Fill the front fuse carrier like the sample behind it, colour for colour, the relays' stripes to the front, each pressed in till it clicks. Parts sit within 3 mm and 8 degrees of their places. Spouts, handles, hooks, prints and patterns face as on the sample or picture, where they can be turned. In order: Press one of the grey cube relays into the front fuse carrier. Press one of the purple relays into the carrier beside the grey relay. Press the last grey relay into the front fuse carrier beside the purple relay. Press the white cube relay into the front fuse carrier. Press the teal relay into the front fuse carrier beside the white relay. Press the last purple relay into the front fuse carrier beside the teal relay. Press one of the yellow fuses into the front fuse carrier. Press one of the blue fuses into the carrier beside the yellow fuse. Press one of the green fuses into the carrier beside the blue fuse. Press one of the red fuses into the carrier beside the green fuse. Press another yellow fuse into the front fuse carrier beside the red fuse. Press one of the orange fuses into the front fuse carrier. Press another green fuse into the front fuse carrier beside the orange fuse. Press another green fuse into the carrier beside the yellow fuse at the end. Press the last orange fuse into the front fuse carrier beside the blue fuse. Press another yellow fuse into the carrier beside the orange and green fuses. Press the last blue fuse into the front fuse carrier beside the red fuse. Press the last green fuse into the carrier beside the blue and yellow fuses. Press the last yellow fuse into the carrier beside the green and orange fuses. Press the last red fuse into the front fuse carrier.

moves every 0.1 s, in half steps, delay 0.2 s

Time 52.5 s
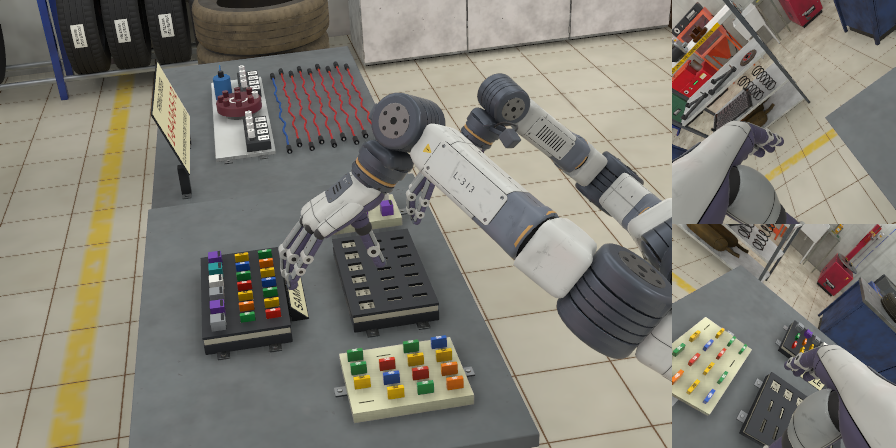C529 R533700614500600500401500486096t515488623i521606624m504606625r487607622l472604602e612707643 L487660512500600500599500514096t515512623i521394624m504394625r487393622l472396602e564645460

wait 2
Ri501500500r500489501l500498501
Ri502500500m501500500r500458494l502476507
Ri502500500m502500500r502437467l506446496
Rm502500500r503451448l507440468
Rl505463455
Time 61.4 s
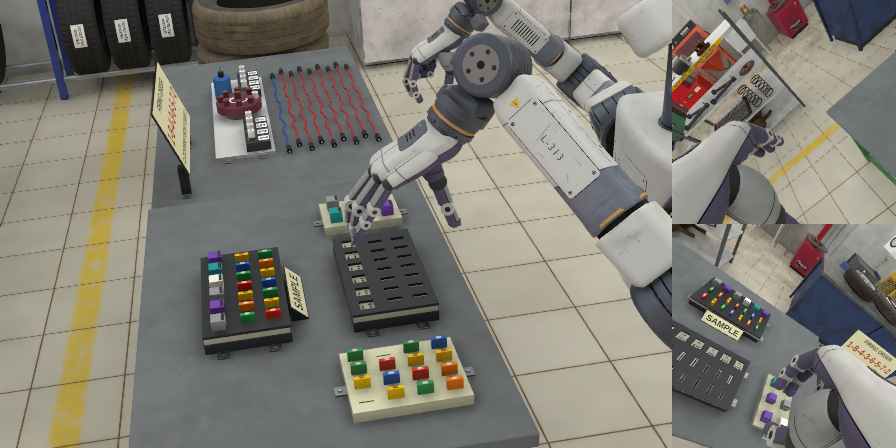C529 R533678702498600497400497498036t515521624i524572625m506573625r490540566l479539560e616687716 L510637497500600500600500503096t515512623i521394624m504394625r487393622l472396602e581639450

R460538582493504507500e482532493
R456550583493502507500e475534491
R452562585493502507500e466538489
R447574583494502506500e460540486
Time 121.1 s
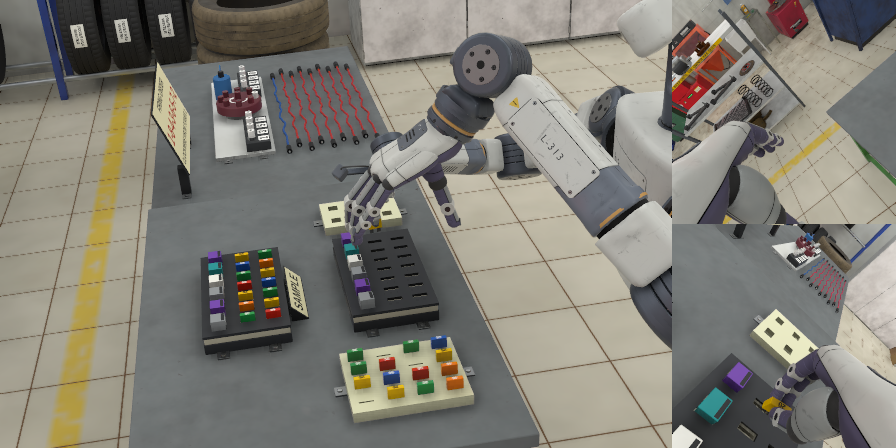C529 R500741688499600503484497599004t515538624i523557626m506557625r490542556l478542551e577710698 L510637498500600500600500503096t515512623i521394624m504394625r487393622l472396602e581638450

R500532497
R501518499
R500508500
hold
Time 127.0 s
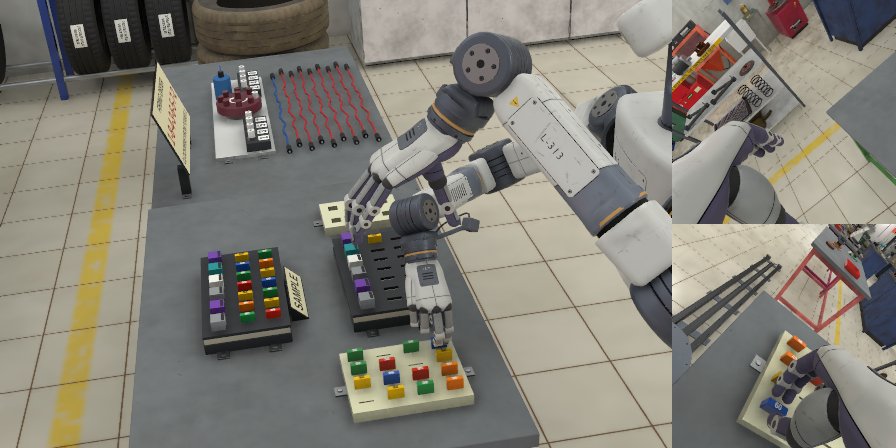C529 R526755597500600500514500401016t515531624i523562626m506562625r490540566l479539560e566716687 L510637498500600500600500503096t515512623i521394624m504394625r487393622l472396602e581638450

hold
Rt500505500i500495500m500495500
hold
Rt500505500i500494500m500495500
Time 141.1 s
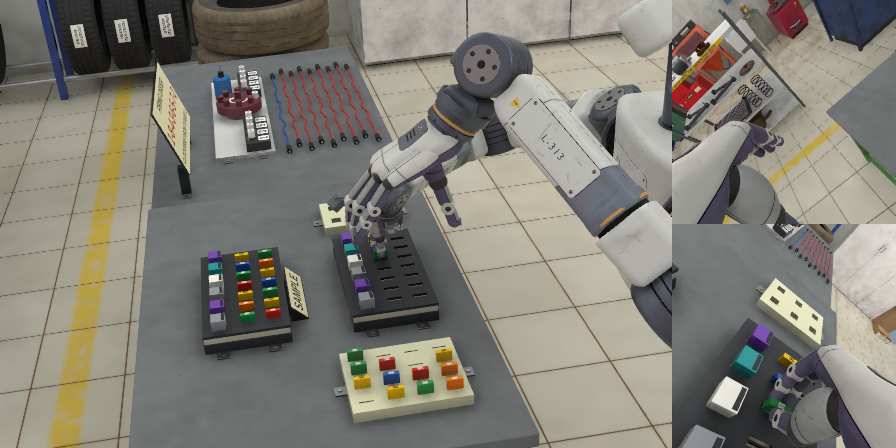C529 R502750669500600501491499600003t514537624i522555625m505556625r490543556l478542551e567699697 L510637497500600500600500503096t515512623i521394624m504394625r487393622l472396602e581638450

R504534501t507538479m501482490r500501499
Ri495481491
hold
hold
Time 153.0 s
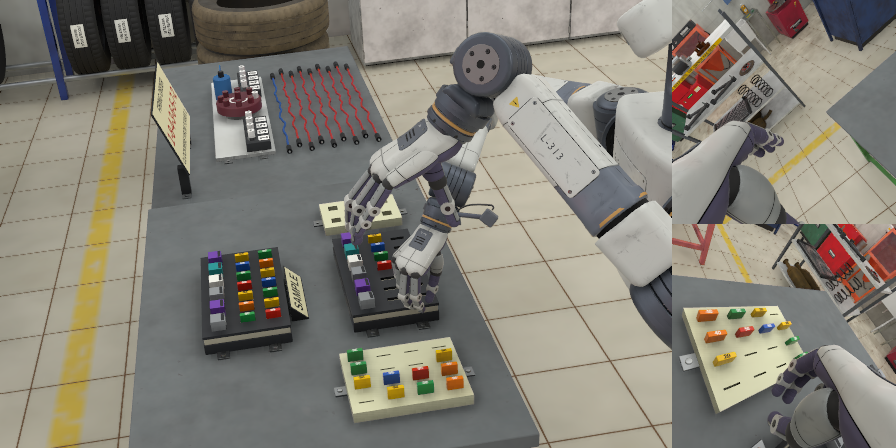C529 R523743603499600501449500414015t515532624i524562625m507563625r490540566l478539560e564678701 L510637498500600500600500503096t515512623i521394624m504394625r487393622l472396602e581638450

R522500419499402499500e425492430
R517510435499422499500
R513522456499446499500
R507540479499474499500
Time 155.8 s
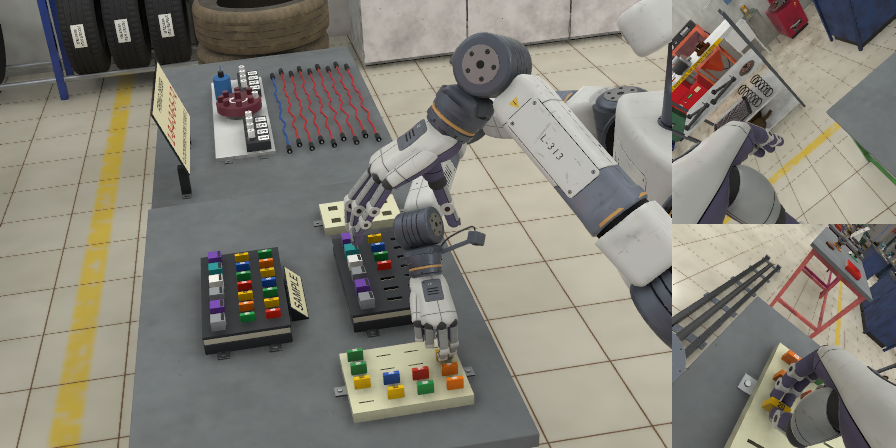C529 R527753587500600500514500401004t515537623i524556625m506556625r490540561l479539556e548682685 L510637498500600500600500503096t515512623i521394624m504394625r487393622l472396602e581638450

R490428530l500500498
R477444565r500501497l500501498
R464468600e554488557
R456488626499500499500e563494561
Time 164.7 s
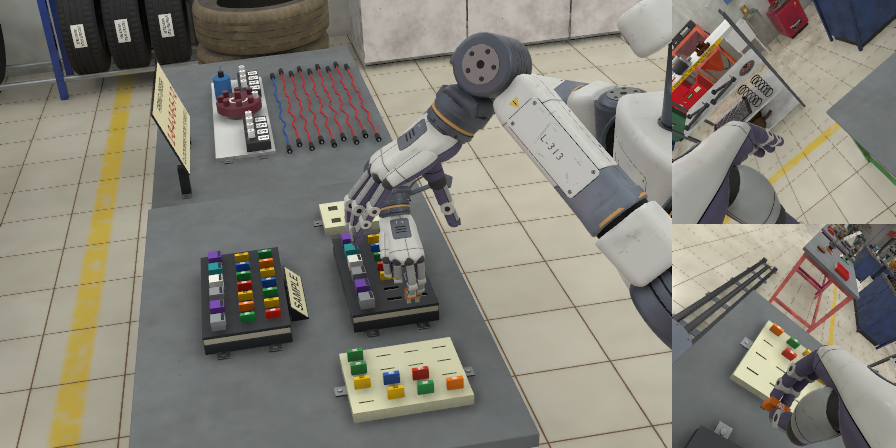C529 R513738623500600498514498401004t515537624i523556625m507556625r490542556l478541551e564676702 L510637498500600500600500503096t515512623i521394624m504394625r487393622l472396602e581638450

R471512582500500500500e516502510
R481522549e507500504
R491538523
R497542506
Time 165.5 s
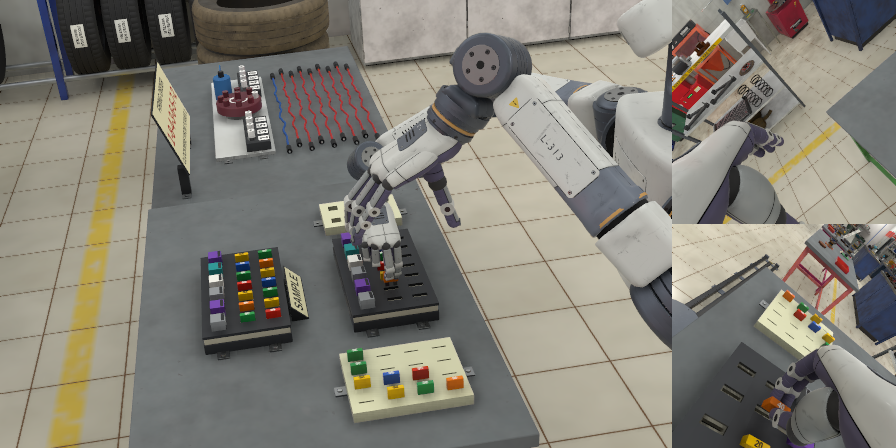C529 R506747641501600498514498401004t515537624i523556625m507556625r490543556l478542551e568679704 L510637497500600500600500503096t515512623i521394624m504394625r487393622l472396602e581638450

hold
hold
R500500500501496501500
R501502499501492501500
R500504497500492503500
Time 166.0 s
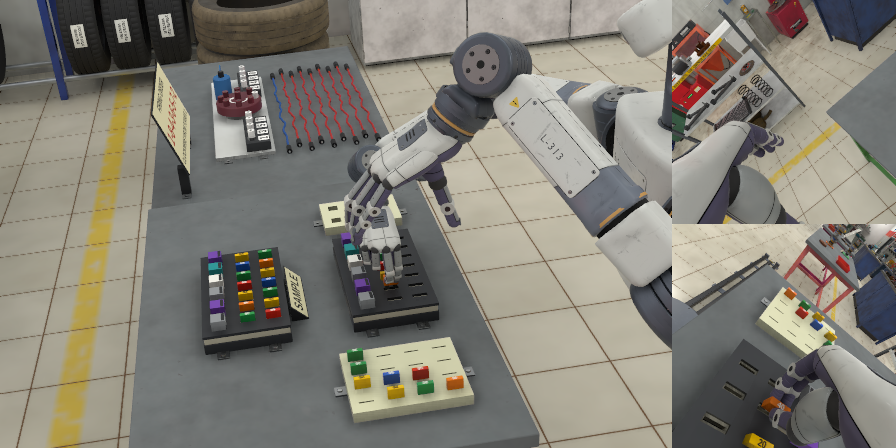C529 R506748641500600498514498401004t515537624i523556625m507556625r490543556l478542551e567680704 L510637498500600500600500503096t515512623i521394624m504394625r487393622l472396602e581638450

R499508499
R500510500
R500510500
R500508500
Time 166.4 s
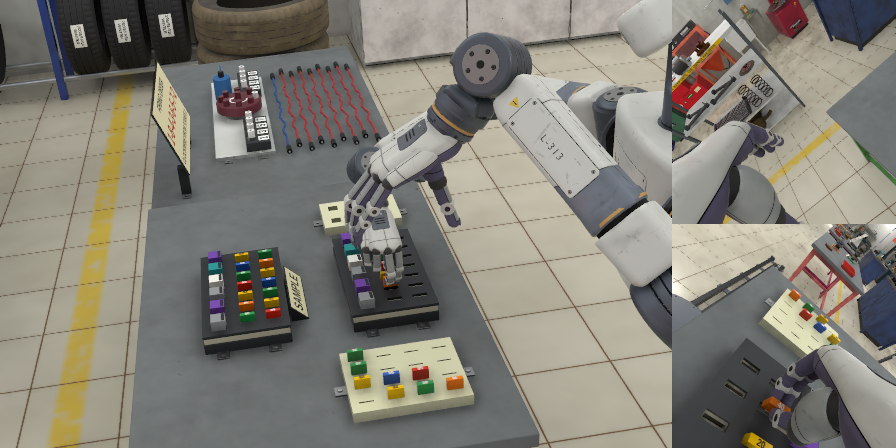C529 R506749641499600498518499402004t515537624i523556625m507556625r490543556l478542551e567680703 L510637498500600500600500503096t515512623i521394624m504394625r487393622l472396602e581638450

hold
hold
R501514501t502518493i499492497m498490495l500500501
R503522503t504530485i497486494m498484491r500500501
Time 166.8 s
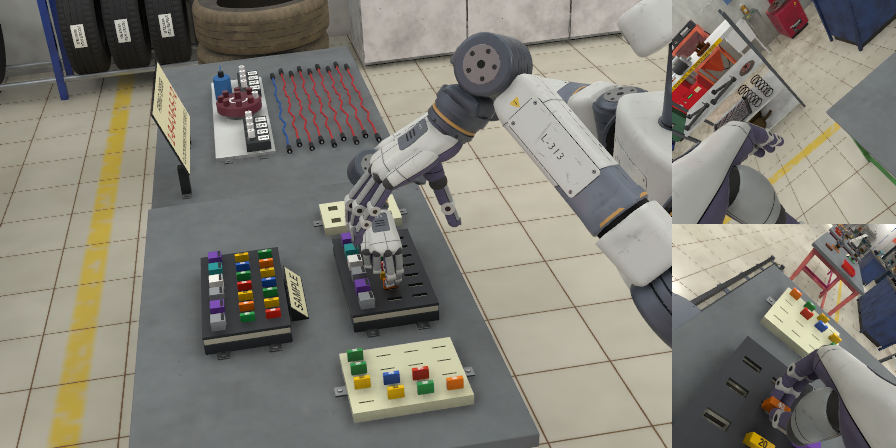C529 R506750641499600498518499402004t515537624i523556625m507556625r490543556l478542551e567680703 L510637498500600500600500503096t515512623i521394624m504394625r487393622l472396602e581638450

R501530504501500499500t505537480i496482492m498480489
R501532504i496481491m500480488
Rt506536480i498480491m501481489r500500499
R499524504l501500499
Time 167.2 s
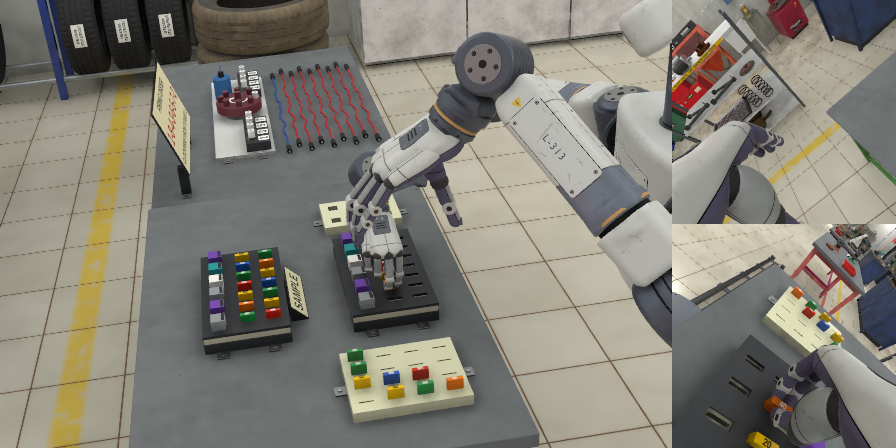C529 R507752641498600498518499402002t514538623i521556625m505555625r490543557l478542552e567682703 L511637497500600500600500503096t515512623i521394624m504394625r487393622l472396602e581638450

hold
hold
R500516503t503520492i503489496m501490495
R499510501t501500500i501500500m500499500l500500501
R500504500t500498500i499502500m500502500
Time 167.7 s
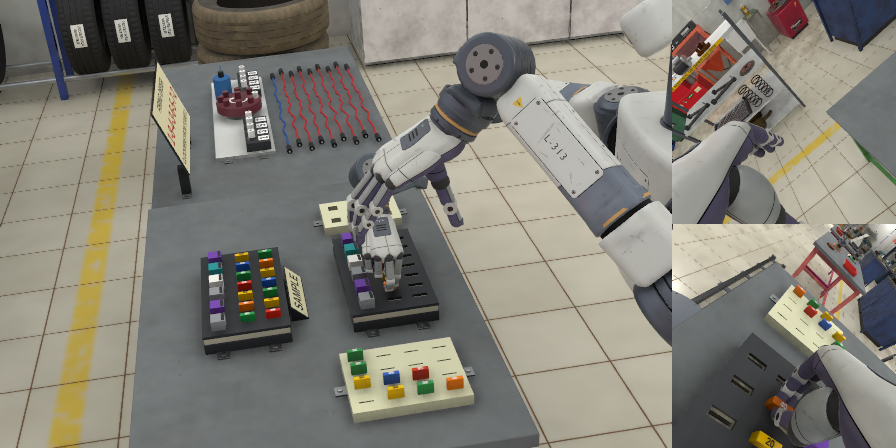C529 R507752641498600498518499402002t513538623i517556625m505555625r490543556l478542551e567682703 L511637497500600500600500503096t515512623i521394624m504394625r487393622l472396602e581638450

R500496500t500497500i498504500m499504500
R500478500
R499462499t500498500i500501500m500503500r500500501e500480503
R497454494t500498500i502500500r500499502l500499501
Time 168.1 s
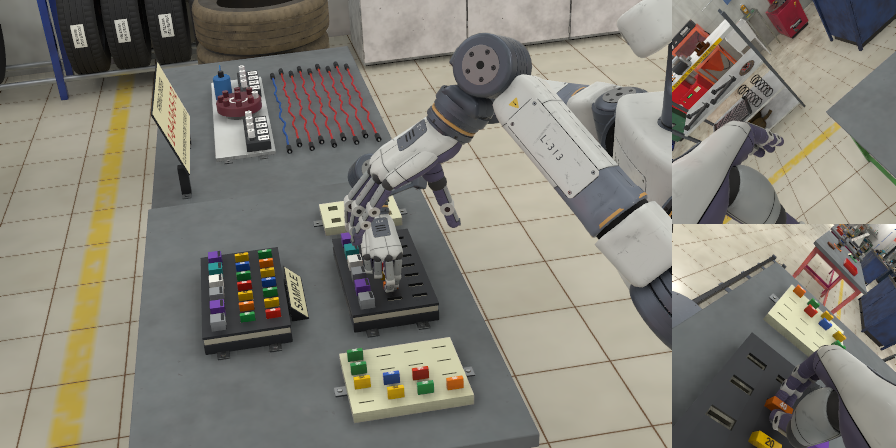C529 R507751641499600499518499402010t514535623i516560625m504559625r490543556l478542551e567681703 L510637498500600500600500503096t515512623i521394624m504394625r487393622l472396602e581638450

R494458483t501498500i503501500m501502500r500498506l501498505
R485474456i504502500r500499504l500499504
R471490425500502500500t501499501i504502501
R458500398m501501501r500500502l500500502e431502445
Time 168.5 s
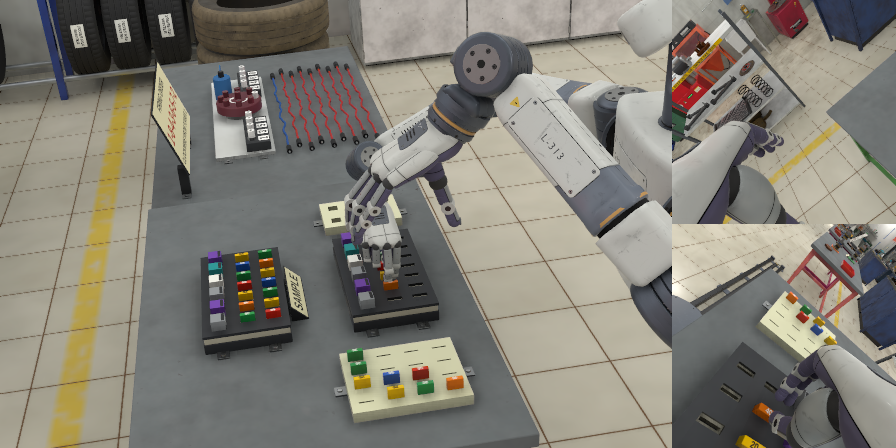C529 R506743639499600499518499402013t514533623i519560625m505561625r490541560l478540555e565678702 L510637498500600500600500503096t515512623i521394624m504394625r487393622l472396602e581638450

R451500380501502499500i502500500m501500500
R448500371501502499500r500500502
R450500370500504500500i501500500r500500502l500500502
R454500380e434504411
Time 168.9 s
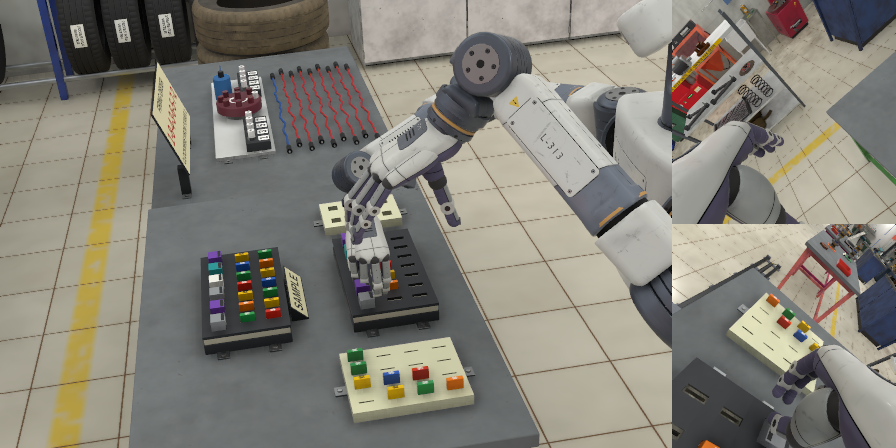C529 R496743615500600500516500401015t515532624i523561625m506562625r490541563l478540557e550679689 L510637498500600500600500503096t515512623i521394624m504394625r487393622l472396602e581638450

R458502392501502501500r500500502e444502412
R471512425501502501500l501499501e461502435
R483526455r500499502
R492542483
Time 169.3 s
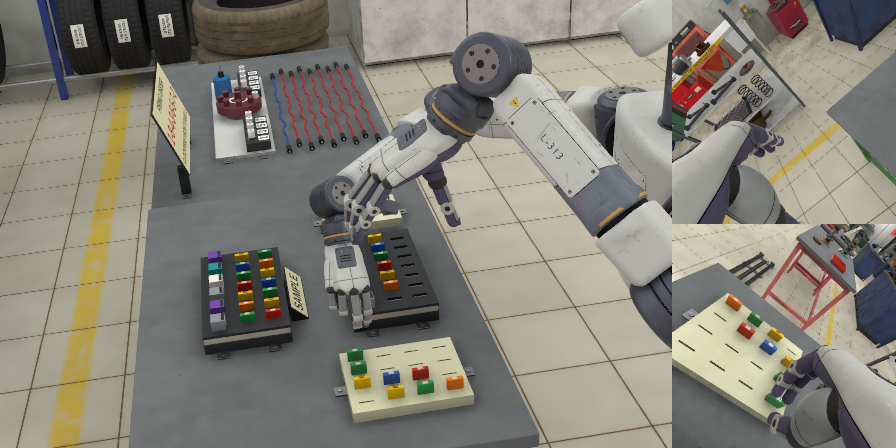C529 R488744594500600500515500401015t515532624i523562626m506562625r490541565l478540559e539680672 L510637497500600500600500503096t515512623i521394624m504394625r487393622l472396602e581638450

R499552496
R501550501
R500538500
R499520499
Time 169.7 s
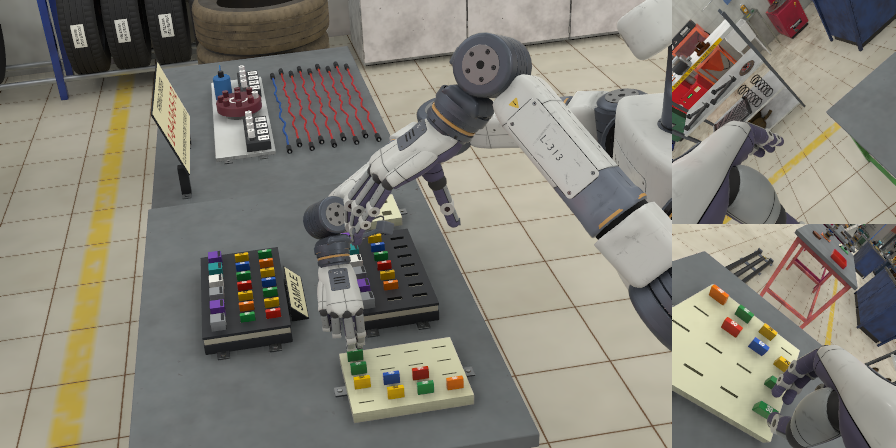C529 R487753592500600500514500401015t515532624i523562626m506562625r490540566l479539560e538685669 L510637498500600500600500503096t515512623i521394624m504394625r487393622l472396602e581639450

hold
hold
hold
Rt500505500i500494500m500496500
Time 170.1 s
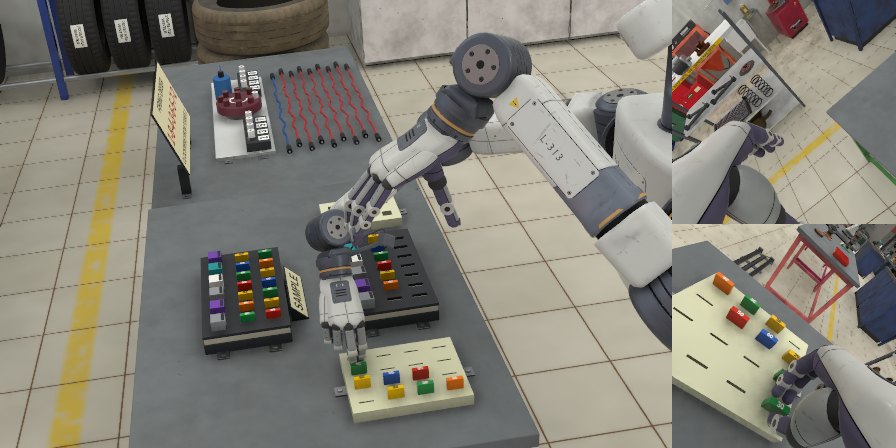C529 R487755592500600500514500401015t515532624i523562626m506562625r490540566l479539560e538687668 L510637497500600500600500503096t515512623i521394624m504394625r487393622l472396602e581639450

hold
Rt500505500i500494500m500495500
Ri500494500m500495500
Rt500502499i500498499m500499500
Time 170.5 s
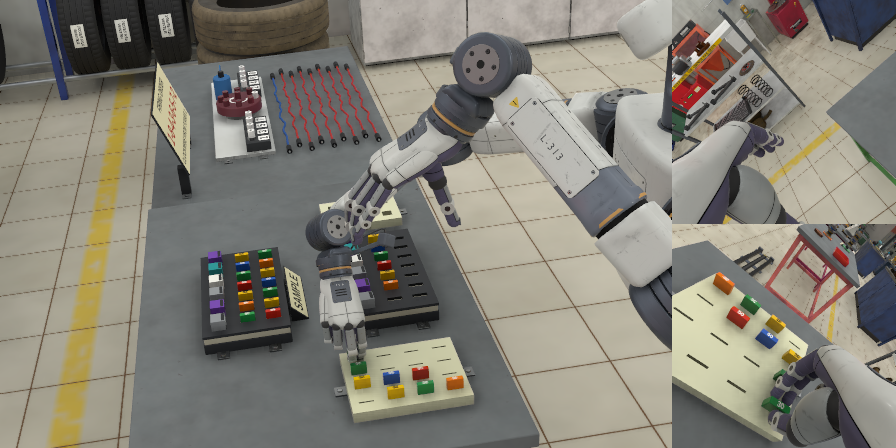C529 R487755592500600500514500401007t515535625i524557626m506558625r490540566l479539560e538687668 L510637498500600500600500503096t515512623i521394624m504394625r487393622l472396602e581639450

Rt501508497i499496498m500498498r500500499l500500499
Rt502515495i498494497m500496497r500500497l500500497
Rt502517494i498492497m499494497l501500497
R500496500r500500497
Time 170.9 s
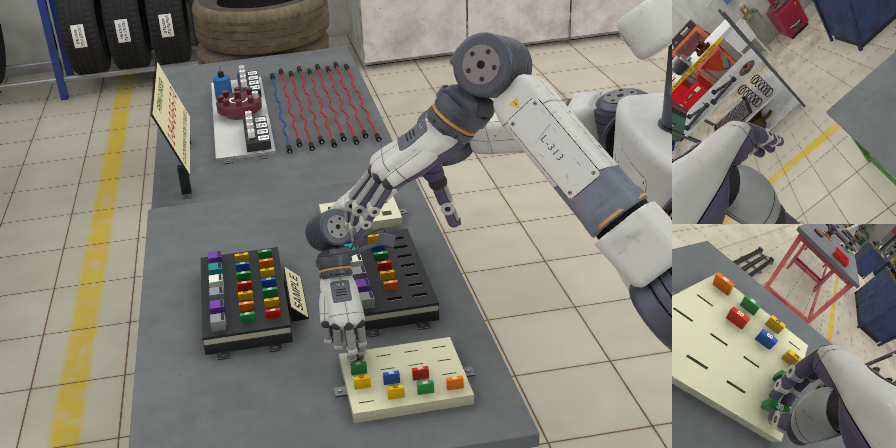C529 R487755592500600500514500401005t515537624i524556626m507557625r490540565l479539558e538687668 L510637498500600500600500503096t515512623i521394624m504394625r487393622l472396602e581639450

R500480500i498491497m499493497r500500497l501501498
R501458501l500500498
R503438506r500500497l500500498e501462516
R507430513m500494497r500500497l500500498e506456523
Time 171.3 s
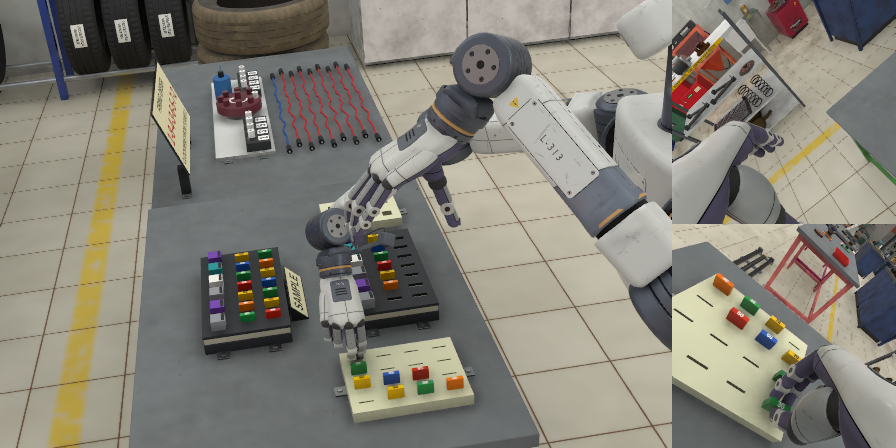C529 R487753592500600500514500401004t515537624i523556626m506557625r491540562l479540556e538685669 L510637498500600500600500503096t515512623i521394624m504394625r487393622l472396602e581639450

R520438537
R534454565r500501498l500501498
R546476595499500499500
R553490611e570492594
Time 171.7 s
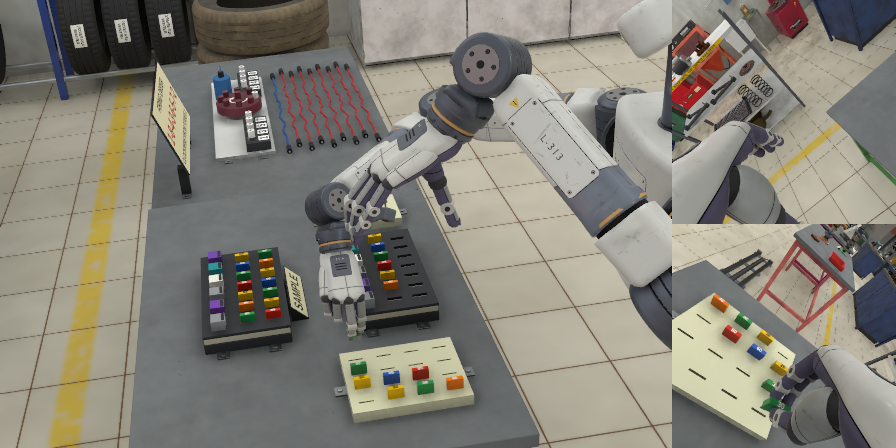C529 R491740599500600500514500401004t515537624i523556626m506557625r491540558l479540553e542678678 L510638497500600500600500503096t515512623i521394624m504394625r487393622l472396602e581639450

R560500620497500500500r499501499l500501499e579490594
R560500615497500500500
R551506596
R539516574i499491496r500501499l500501499
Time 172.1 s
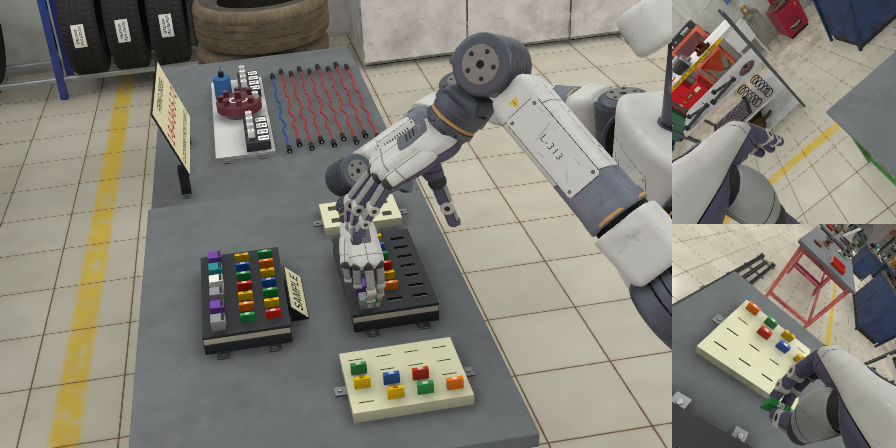C529 R502738621499600498514498401004t515537624i523556626m506557625r490541557l478541552e557676696 L510638498500600500600500503096t515512623i521394624m504394625r487393622l472396602e581639450

R522532545
R510542521
R501540504
R500532500
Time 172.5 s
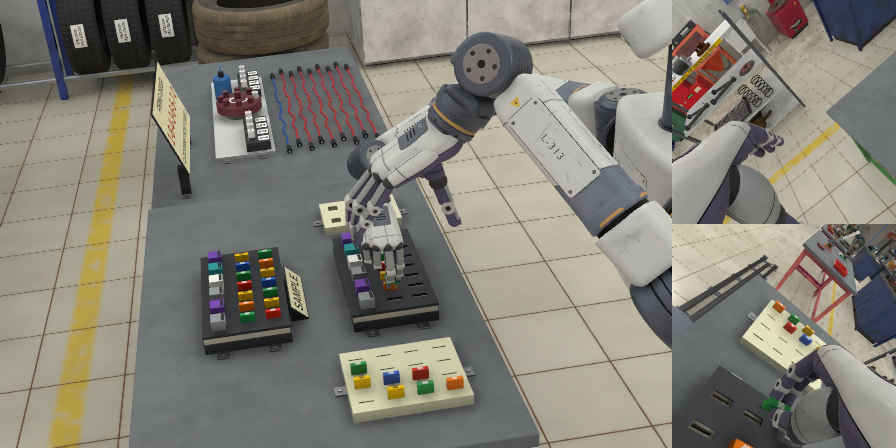C529 R508742631500600498514498401004t515537624i524555625m506557625r490542556l478542551e565678702 L510637498500600500600500503096t515512623i521394624m504394625r487393622l472396602e581639450

R499518499
hold
R500500500
hold
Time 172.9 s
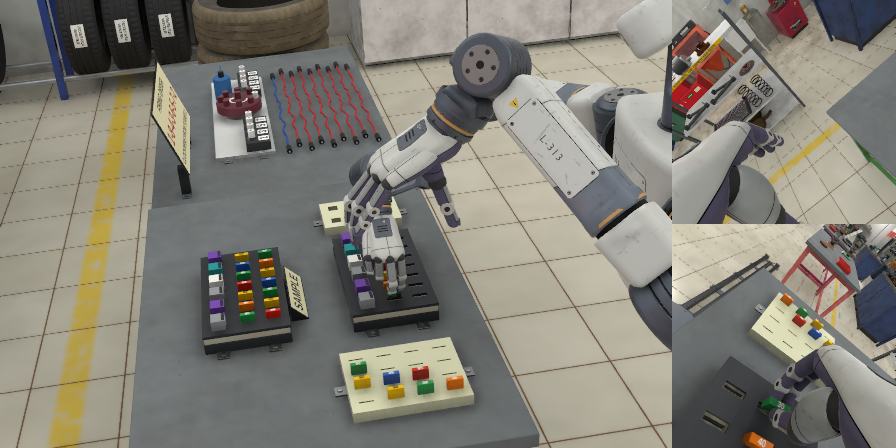C529 R507748632500600498514498401004t515537624i524555625m506557625r490542556l478542551e564680701 L510637498500600500600500503096t515512623i521394624m504394625r487393622l472396602e581639450

hold
R500500500500508500500
R501502501501516501500
hold
R500504500500506500500
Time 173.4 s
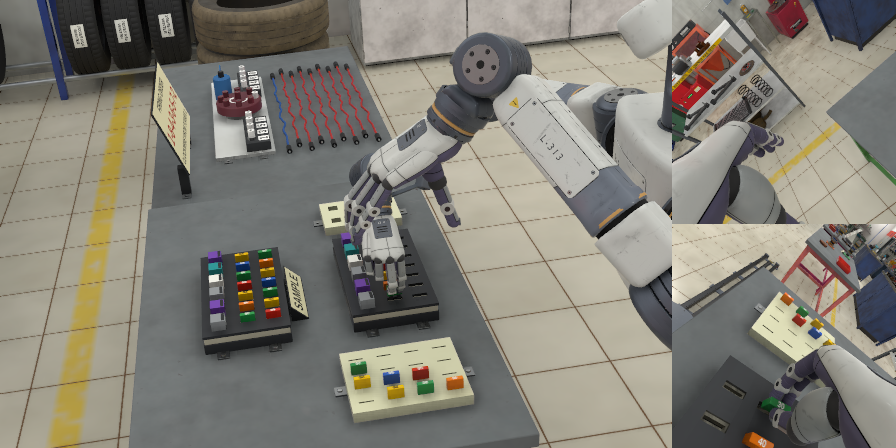C529 R507748632500600498511498401004t515537624i524555625m506557625r490542556l478542551e566680702 L510637498500600500600500503096t515512623i521394624m504394625r487393622l472396602e581639450

R500504500
R500508500
R500508500
R500508500
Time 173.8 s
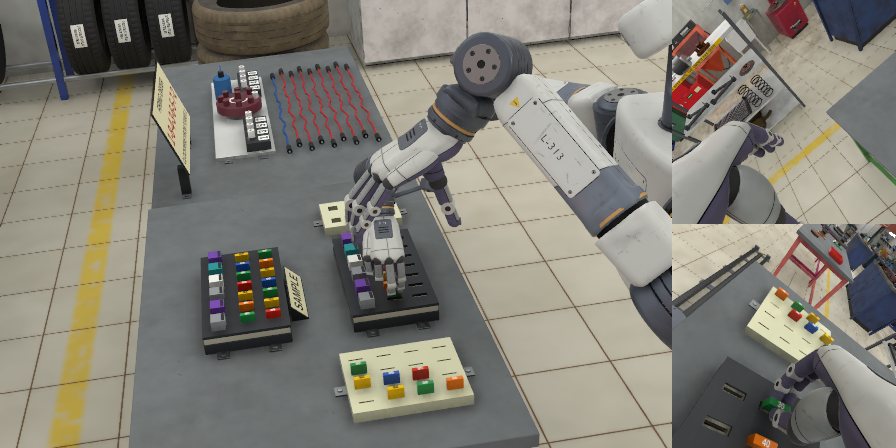C529 R508749632500600499507499400004t515537624i524555625m506557625r490542556l478542551e566680703 L510637498500600500600500503096t515512623i521394624m504394625r487393622l472396602e581639450

R500506500
hold
hold
hold
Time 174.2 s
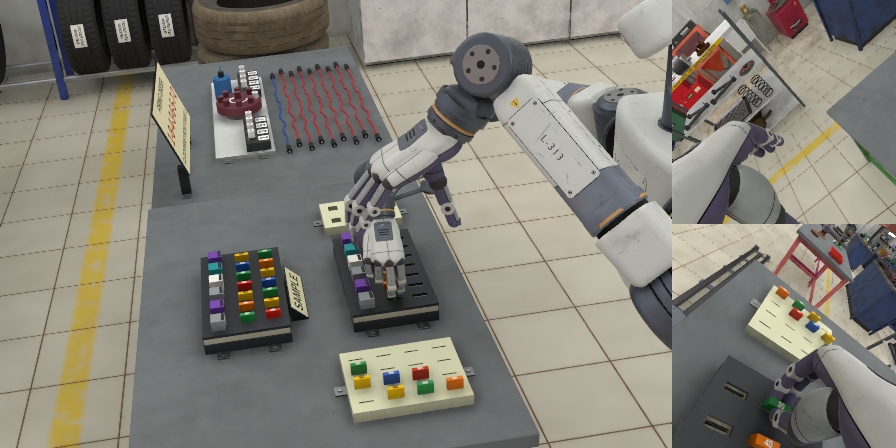C529 R508750632499600499507499400004t515537624i524555625m506557625r490542556l478542551e566681702 L510637498500600500600500503096t515512623i521394624m504394625r487393622l472396602e581639450

R501512501t504525490i497487495m499489495r500501500l500499501e500496500
R501520501t506537480i495480491m499483491
R501528504t506538479i495479490m499482490
R501530504l501500500
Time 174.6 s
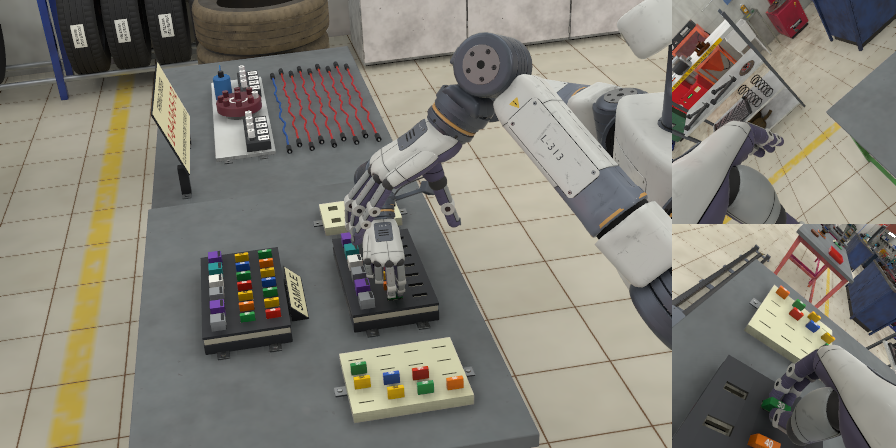C529 R508751632499600498507499400003t515538624i524555625m506557625r490543556l478542551e566680702 L510637498500600500600500503096t515512623i521394624m504394625r487393622l472396602e581638450

R500526506t507538479m501482490
hold
hold
hold
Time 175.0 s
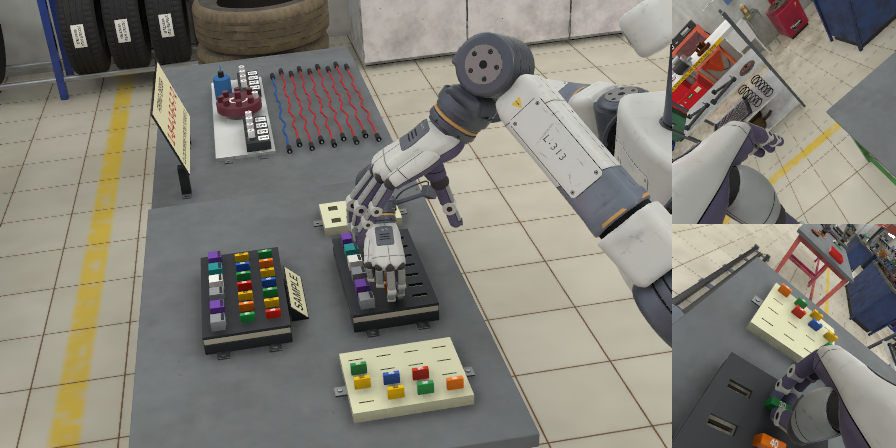C529 R508752632499600498507498400002t514539624i523555625m505557624r490543556l478541551e566681702 L511637497500600500600500503096t515512623i521394624m504394625r487393622l472396602e581638450

R500516503t503521492i498489496m500491496
R500510503t499500500i500499500m500499500
R500504503t500498500i500502500m500502500
R500496500t500496500i500504500m500504500
R500478500t501496500i500504500m500504500
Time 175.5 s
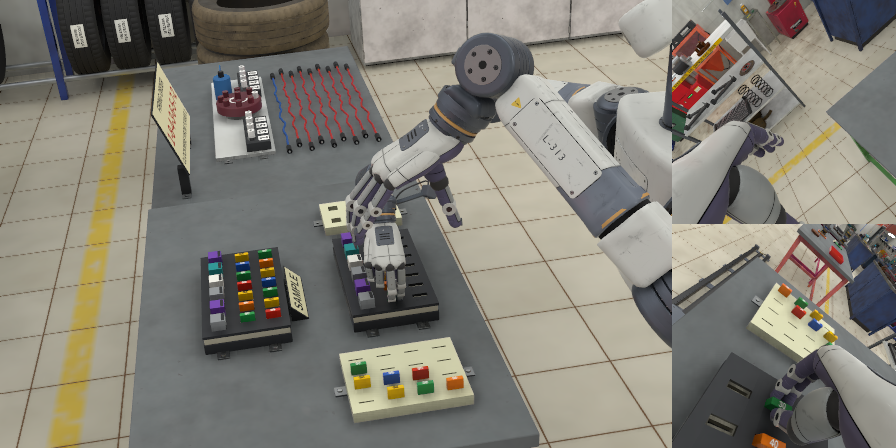C529 R508752632499600498507498400006t513537624i523557626m505558625r490543556l478541551e566681702 L510637497500600500600500503096t515512623i521394624m504394625r487393622l472396602e581639450

R499462499
R497454494t501498500i500503500m501500500r500499502l500499501
R494458483r500497504l500498505
R483474455500498500500t501499500m501500500r500498506e466486477
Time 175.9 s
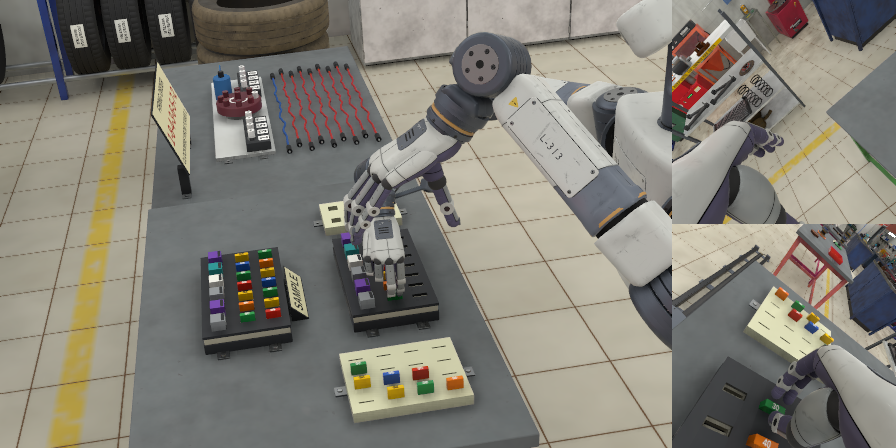C529 R508745631499600499507499400014t514533624i523561626m506562625r490542558l478541552e566679703 L510637498500600500600500503096t515512623i521394624m504394625r487393622l472396602e581638450

R471488425500496500500i501500499r500499504l500499503
R458498395501494499500i501500500l500500502
R452500378r500500502
R451502368500494500500l501500502e413504404
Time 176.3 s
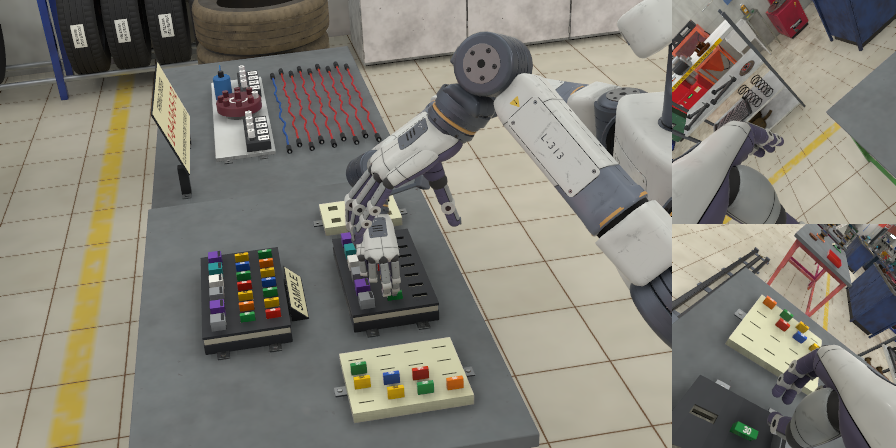C529 R501743616500600499510499400015t515532624i524562625m507562625r490540562l478539557e557678695 L510637498500600500600500503096t515512623i521394624m504394625r487393622l472396602e581639450

R451502368501494501500r500500502e421502398
R452500378501494501500r500500502l501500502e431508394
R458502392r500500502e445510402
R472512424500498500500l500500501
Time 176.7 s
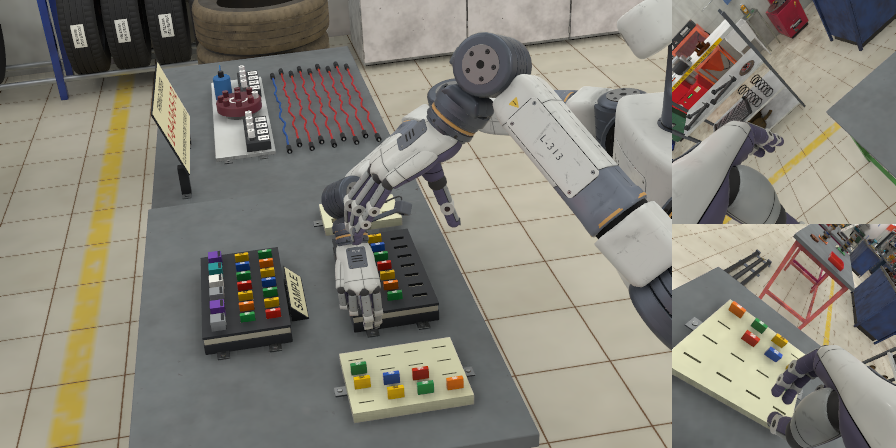C529 R493743593500600500513500401015t515532624i524562626m507562625r490540565l479539559e541679675 L510637498500600500600500503096t515512623i521394624m504394625r487393622l472396602e581638450

R483526455
R492540483
R497554494
R500550500
